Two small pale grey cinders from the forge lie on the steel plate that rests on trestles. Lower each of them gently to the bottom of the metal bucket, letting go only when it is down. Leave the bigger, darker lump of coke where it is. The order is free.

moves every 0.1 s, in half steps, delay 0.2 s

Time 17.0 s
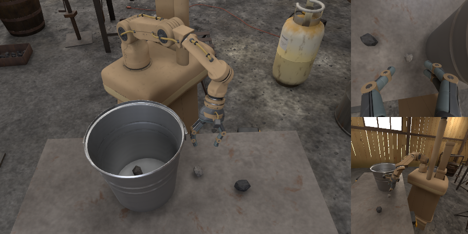C546 R515682390481591463402480500055t500465622i510534623m490534623e490616450

R479546485496520493500
R484534491497514495500
R487522494497510495500
R490512497499506498500
R494506500
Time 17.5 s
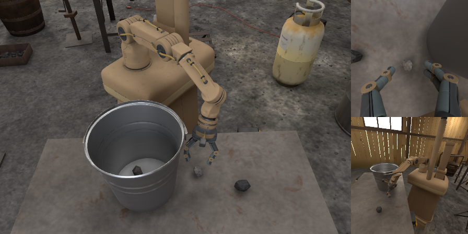C546 R510696385480591464403487521055t500465622i510534623m490534623e489627445

R496502501500502500500
hold
hold
hold
hold
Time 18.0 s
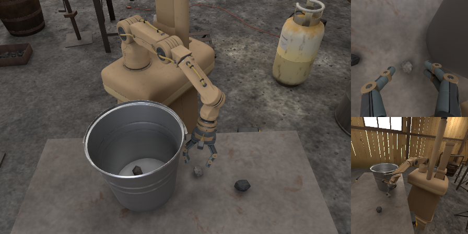C546 R509697385479591464404487523055t500465622i510534623m490534623e489628445

hold
hold
R496498501
hold
hold
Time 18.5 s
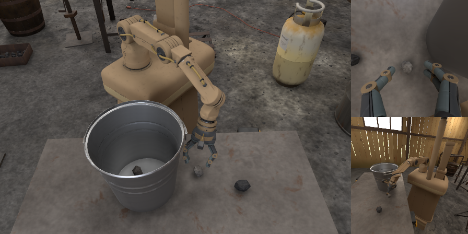C546 R509697385479591464404487523055t500465622i510534623m490534623e489628445

R497514503499498498500t500499500i500501500m500501500
R499530504497498497500t500498500i500502500
R499540502496500499500
R499544502496500499500t500499500i500501500m500501500
R499538502
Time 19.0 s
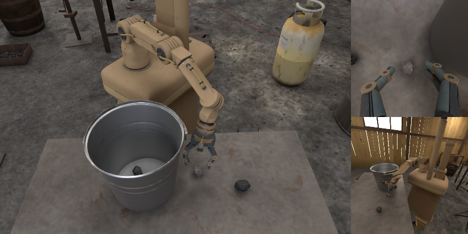C546 R510703385481591463403489523057t500464622i510535623m490535623e489631445

R498530501
R498520501
R498512501
hold
hold
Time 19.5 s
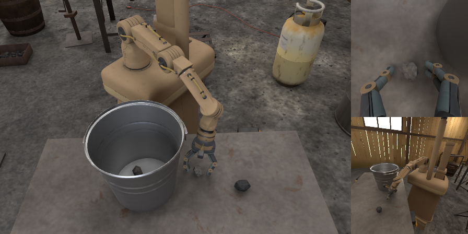C546 R510711385481590462403489523058t500463622i510535623m490535623e489639445

R495500503t500503500i500497500m500497500
Rt500505500i500495500m500495500
Ri500495500
Rt500505500i500495500m500495500
Rt500505500i500495500m500495500
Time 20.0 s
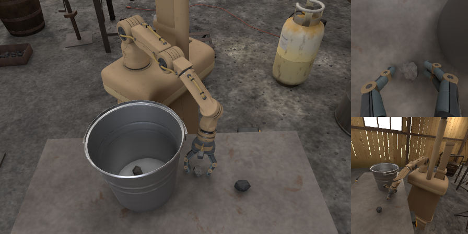C546 R510711385481590462403489523051t500467622i510532623m490532623e489638445

Rt500505500i500495500m500495500
Rt500505500i500495500m500495500
Rt500505500i500495500m500495500
Rt500505500i500495500m500495500
Rt500505500i500495500m500495500
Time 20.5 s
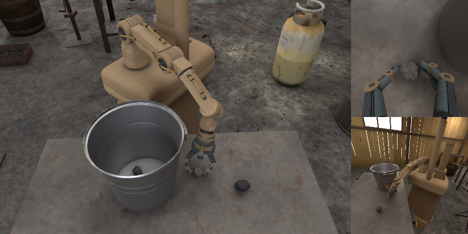C546 R510711385481590462403489523038t500473622i510525623m490525623e489638445

Rt500499500i500495500m500501500
Rt500498500i500495500m500502500
Ri500495500
Ri500495500
Ri500495500
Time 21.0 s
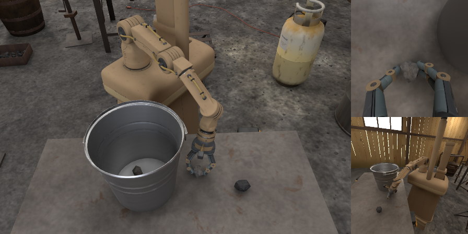C546 R510711385481590462403489523033t500474622i510519623m490524623e489638445

Ri500495500
Rt500504499i500498499m500497499
Rt500508498i500497498m500495499
hold
Ri500496499m500496500
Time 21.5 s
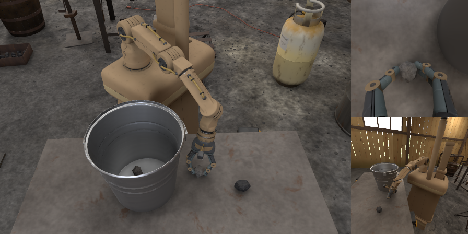C546 R510711385481590462403489523030t500475622i510516623m490523623e489638445

Ri500494498
Ri500493498
Rt500505499
R498496501m500498499
R498488501500498500500
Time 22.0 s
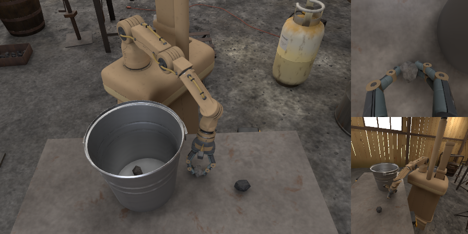C546 R510711385481590462403489523027t500477622i510516623m490520623e489638445

R497476503
R502458507501496502500
R507442511503490503500
R512426514505484506500
R517414520508480509500
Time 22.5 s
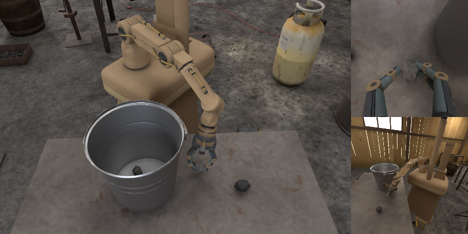C546 R511702386481591462402488518027t500476622i510516623m490520622e490629446

R520408525509474511500
R517402526509470511500
R509400526510470509500
R501400523510470509500
R492400521512468510500
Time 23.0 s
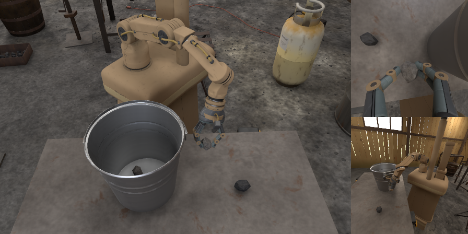C546 R517676392482592464403478492027t500476622i510516623m490520622e490613451

R483400516512468508500
R468402509513468506500
R453408505515468505500
R434420497516470503500
R420436489517474499500
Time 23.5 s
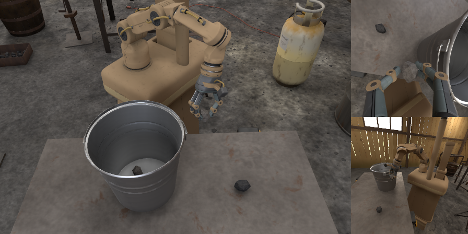C546 R511649396487595470412475460027t500476622i510516623m490520622e484602453

R405458482518476497500
R396478477516480494500
R394494477514484489500
R396506477510486486500
R410514481507490490500
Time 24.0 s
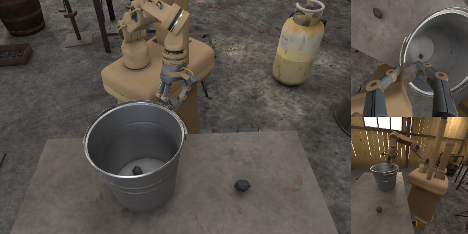C546 R487638391498599483422488438027t500476622i510516623m490520622e469597448

R428516483505492491500
R450514487502494492500
R469508493
R484504499498498499500
R492502500
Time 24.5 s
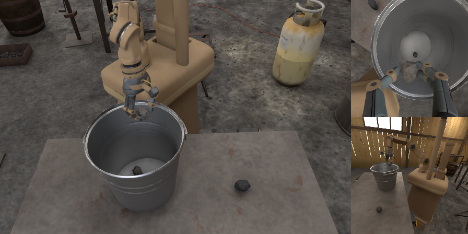C546 R470641386507599488426497433027t500476622i510516623m490520622e459598445

R496500501500500500500
hold
hold
hold
hold
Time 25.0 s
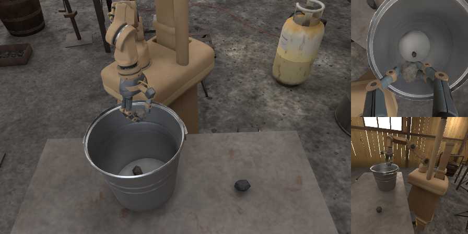C546 R469642386508599487427497432027t500476622i510516623m490520622e458598445

hold
R499502502
hold
hold
hold
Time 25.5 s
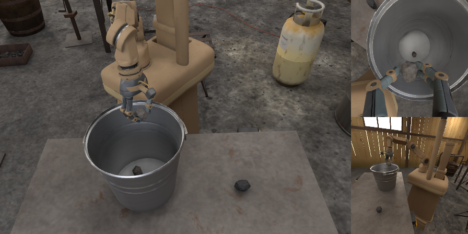C546 R469642386508599487427497432027t500476622i510516623m490520622e458598445

R499522496500498500500
R503546488500494500500
R508566481499490502500
R511582478498486501500
R514592475497484503500
